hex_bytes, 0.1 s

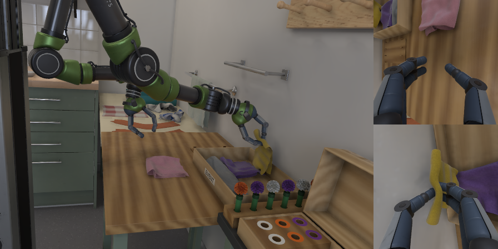R 301 322 999, 65 75 -14, -76 63 -14, 0, tips 0 -7 143, 12 9 145, -12 8 145. L -122 374 1133, 53 80 -28, -85 49 -20, 36, tips 0 27 146, 12 -26 147, -12 -26 147. Camera 455, 3 28 96, 99 -10 0

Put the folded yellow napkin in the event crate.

809845802800800800FFF80080080080080080080080080084380081E7E08187EDB79800800800800800800800800800
